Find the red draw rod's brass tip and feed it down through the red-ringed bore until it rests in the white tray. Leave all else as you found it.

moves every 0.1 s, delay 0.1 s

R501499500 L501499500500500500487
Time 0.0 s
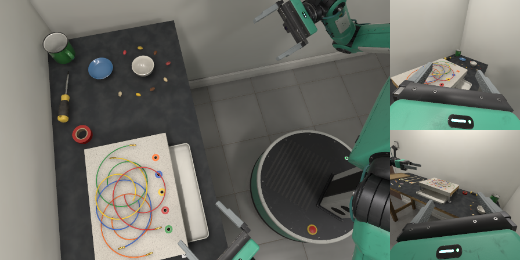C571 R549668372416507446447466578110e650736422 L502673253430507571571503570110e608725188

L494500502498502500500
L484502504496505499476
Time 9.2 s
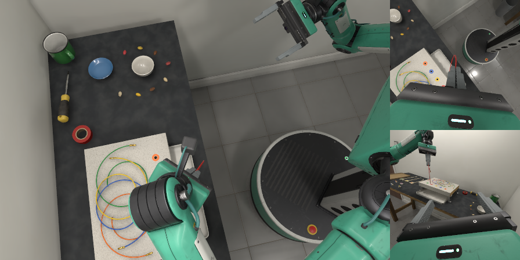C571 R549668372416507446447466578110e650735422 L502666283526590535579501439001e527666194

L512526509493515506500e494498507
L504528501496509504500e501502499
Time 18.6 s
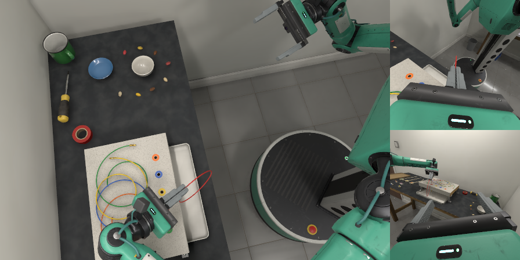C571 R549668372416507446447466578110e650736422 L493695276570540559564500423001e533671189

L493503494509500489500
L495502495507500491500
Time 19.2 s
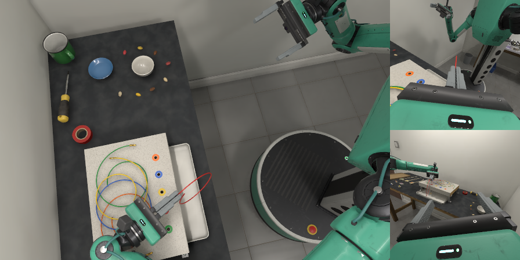C571 R549668372416507446447466578110e650736422 L490696273575520563564500423001e531677193

hold
hold
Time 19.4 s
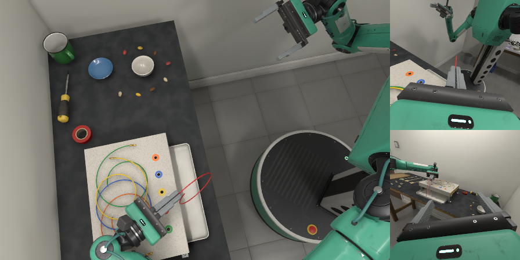C571 R549668372416507446447466578110e650736422 L490696273575520563564500423001e531677193

L501499501500500500539
hold
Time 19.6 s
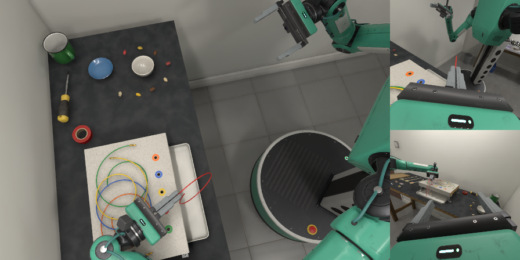C571 R549668372416507446447466578110e650736422 L490696273575520563564500423001e531677193

hold
hold
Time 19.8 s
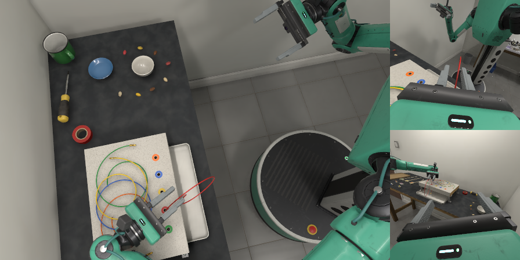C571 R549668372416507446447466578110e650736422 L490696273575520563564500423029e530677193

hold
L500496498499500502500
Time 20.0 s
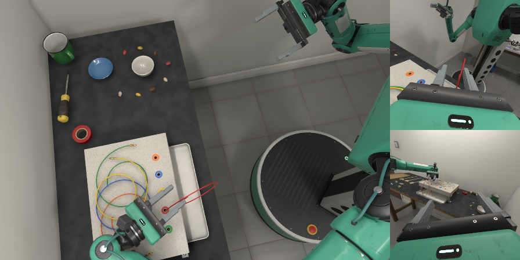C571 R549668372416507446447466578110e650736422 L490696273575520563564500423040e530677193

L497493496496500505500
L495489494494497507500
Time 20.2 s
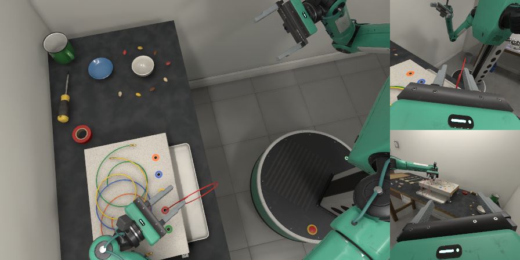C571 R549668372416507446447466578110e650736422 L489696273575521563564500423040e530677193

L494486494493493508500
L493484494493488508500
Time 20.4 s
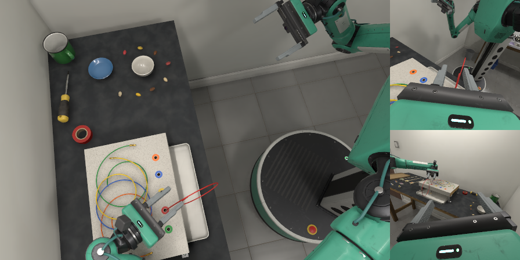C571 R549668372416507446447466578110e650736422 L488694272572529563566500425040e531675192

L493483495493485507500
L493482495493483506500
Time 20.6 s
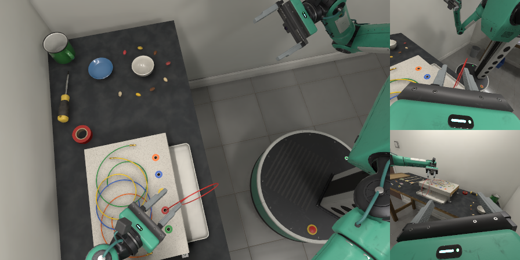C571 R549668372416507446447466577110e650736422 L486691270564536568573500432040e533671189

L494482495492483506500
L494481494492483505500
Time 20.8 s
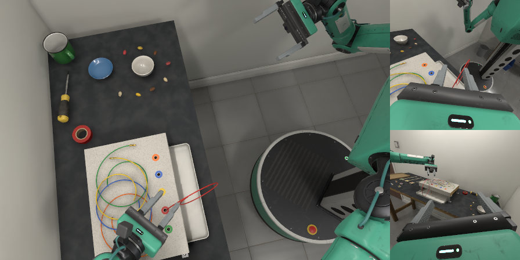C571 R549668372416507446447466577110e650736422 L484688270556541572579500439040e537665185

L494479494492483505500
L494477495492483504500
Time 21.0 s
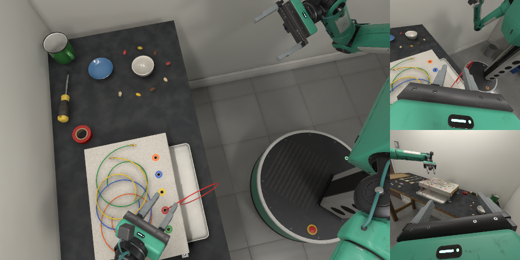C571 R549668372416507446447466578110e650736422 L483684268545547576586500449040e541660181

L494476495492483504500
L495477495492485503500
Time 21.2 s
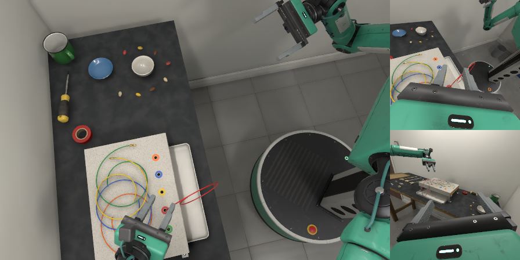C571 R549668372416507446447466578110e650736422 L481679267532555578593500463040e545654178

L496479496493487502500
L497483497495489502500
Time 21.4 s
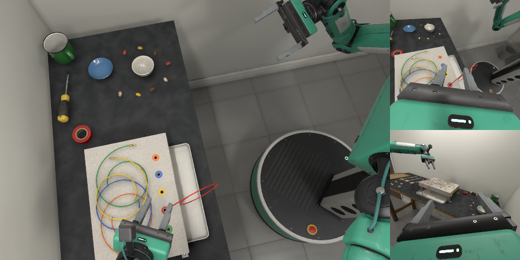C571 R549668372416507446447466578110e650736422 L479674266522560577596500473040e548650176

L498487497496492501500
L500492499497496501500
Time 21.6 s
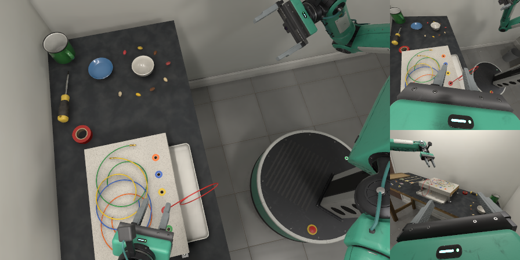C571 R549668372416507446447466578110e650736422 L479672265517562576598500479040e550648175

hold
hold
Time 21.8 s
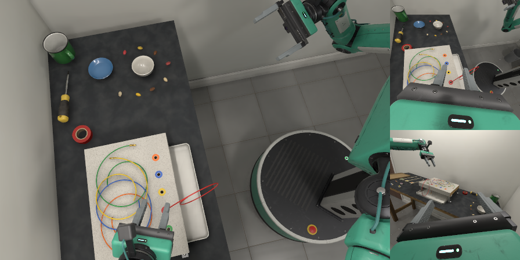C571 R549668372416507446447466578110e650736422 L478670265514564575598500482040e550648175

hold
hold
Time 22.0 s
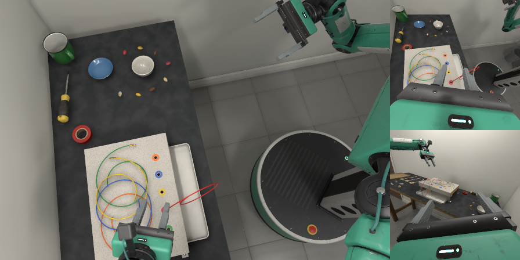C571 R549668372416507446447466578110e650736422 L478670265514564575598500482040e550648175

hold
hold
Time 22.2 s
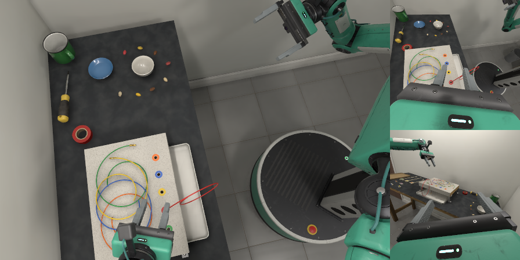C571 R549668372416507446447466578110e650736422 L478670265514564575598500482040e550648175

hold
hold
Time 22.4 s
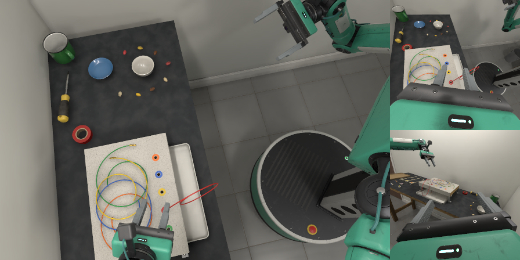C571 R549668372416507446447466578110e650736422 L478670265514564575598500482040e550648175

hold
hold
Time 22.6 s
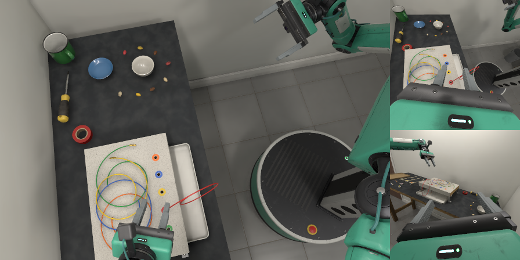C571 R549668372416507446447466578110e650736422 L478670265514564575598500482040e550648175

done
